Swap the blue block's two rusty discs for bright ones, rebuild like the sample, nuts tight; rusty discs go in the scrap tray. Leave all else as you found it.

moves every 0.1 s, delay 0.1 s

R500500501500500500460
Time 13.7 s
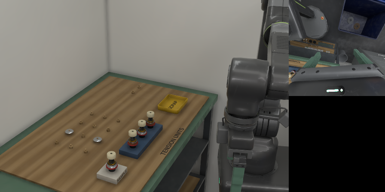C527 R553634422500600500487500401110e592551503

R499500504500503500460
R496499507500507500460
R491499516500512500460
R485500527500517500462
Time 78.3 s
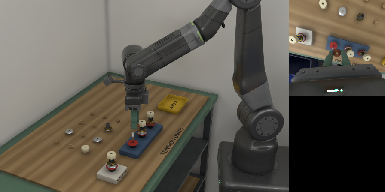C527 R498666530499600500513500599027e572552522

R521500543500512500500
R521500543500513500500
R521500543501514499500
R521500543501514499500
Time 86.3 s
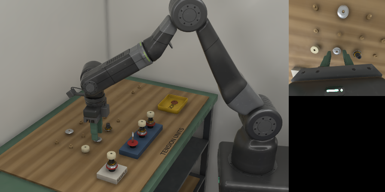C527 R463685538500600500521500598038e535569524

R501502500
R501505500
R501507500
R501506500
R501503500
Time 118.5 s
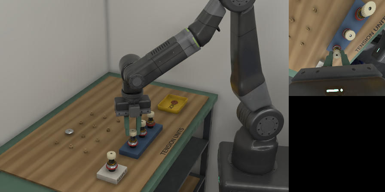C527 R494673523500600500600500509025e565554519

R500500500500559500500
R500500500500559499500
R500500500500559499500
R500500500500559500500
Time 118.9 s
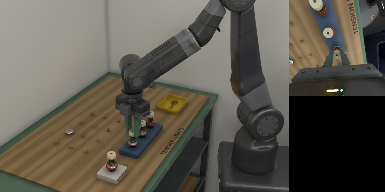C527 R494673523500600500569500428025e565554519

R500500500500559500500
R500500500500559500500
R500500500500559500500
R500500501500559500500
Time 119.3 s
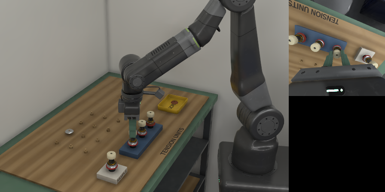C527 R494673523500600500476500403025e565554519

R500500501500559500500
R500500501500559500500
R500500501500559500500
R500500501500559500500
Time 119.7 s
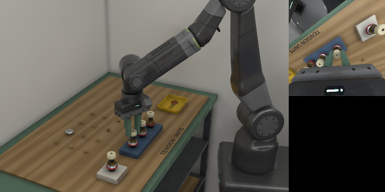C527 R494673523500600500409500459025e565554519

R500500501500559500500
R500500501500558500500
R501500501500558500500
R501500501500558500500
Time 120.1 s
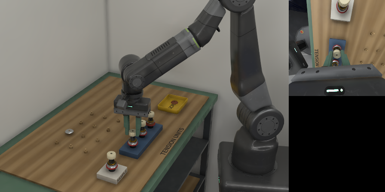C527 R494673523500600500406500534025e565554519

R501500501500551500500
R501500501500541500500
R501500501500524500500
hold
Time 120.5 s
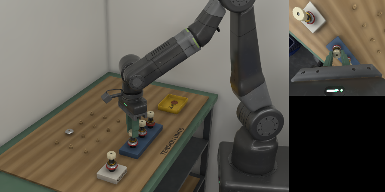C527 R494673523500600500460500592025e565554519

hold
hold
R501500501500489500510
R501500501500475500507
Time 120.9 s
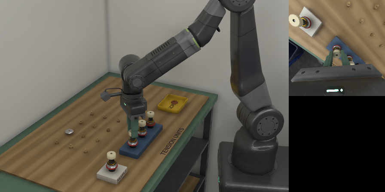C527 R494673523500600500461499592025e565554519

R501500501500459500500
R501500501500447500500
R501499500500442500500
R501499500500441500500
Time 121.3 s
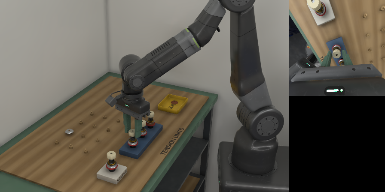C527 R494673523500600500418499558035e565554519

R500499500500441500500
R500500500500441500500
R501500500500441500500
R501499500500441500500
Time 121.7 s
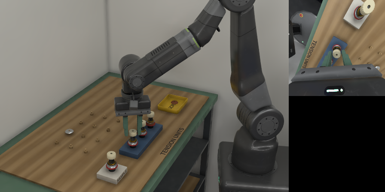C527 R494673523500600500408500462032e565554519

R501499500500441500500
R501500500500441500500
R501500500500442500500
R500499500500442500500
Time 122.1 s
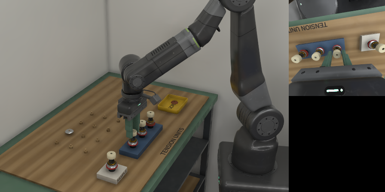C527 R494673523500600500462500408032e565554519

R500499500500441500500
R501500501500441500500
R501500501500441500500
R501499500500441500500
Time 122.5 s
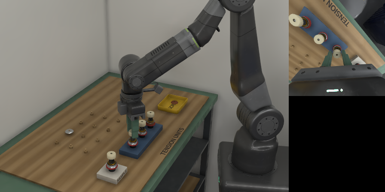C527 R494673523500600500548500412032e565554519

R501499500500441500500
R501500500500441500500
R500500500500441500500
R500499500500441501500
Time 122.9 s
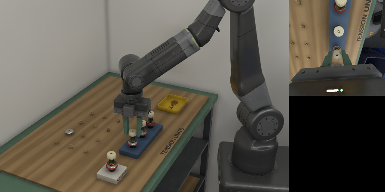C527 R494673523500600500600500494032e564554519

R501499500500441501500
R501499500500443500500
R501500500500450500500
R501500501500461500481
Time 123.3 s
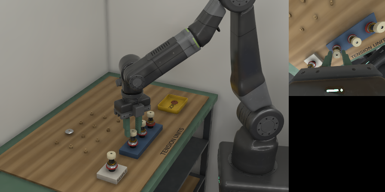C527 R494673523500600500569500572032e565554519

R501499501500487500500
R500499500500516500500
R501500500500539500500
R501500500500552500500
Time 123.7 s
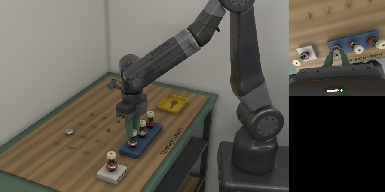C527 R494673523500600500566500575024e565554519

R501500500500558500500
R501500500500559500500
R501500500500559500500
R500500500500559500500
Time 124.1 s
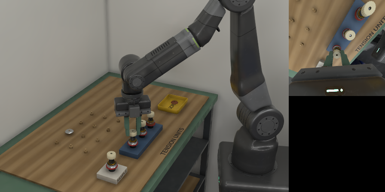C527 R494673523500600500600500497024e565554519

R500500500500559500500
R500500500500559500500
R500500500500559500500
R500500500500559500500
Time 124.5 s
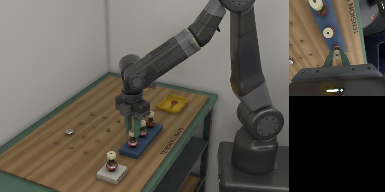C527 R494673523500600500560500420024e565554519

R500500500500559500500
R500500500500558500500
R500500500500558500500
R500500500500559500500
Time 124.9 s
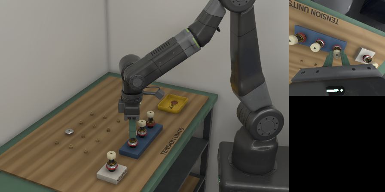C527 R494673523500600500487500401024e565554519

R500500501500559500500
R500500501500559500500
R500500501500559500500
R500500501500559500500
